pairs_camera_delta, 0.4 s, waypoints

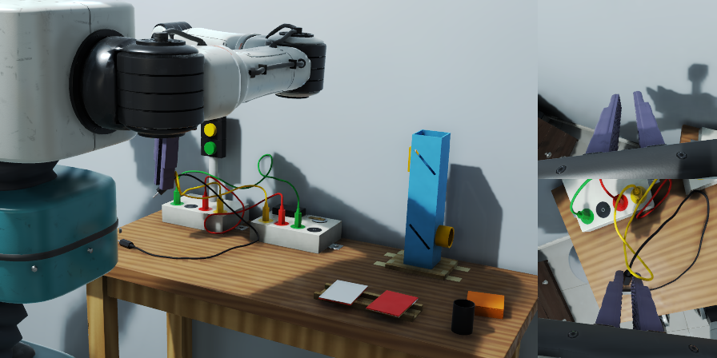R -191 2 1422, -11 91 39, 54 39 -74, 13. L -368 -252 1559, 5 43 90, 100 5 -8, 20. Base. Camera 493, 2 -97 -26

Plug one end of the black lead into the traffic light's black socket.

R: position x=+7 y=-22 z=+28 rotation rx=+10.0 ry=-2.8 rz=-14.4 grip=-13 | L: position x=+0 y=+0 z=+0 | base forward=+0 left=+0 turn_left=+0.0
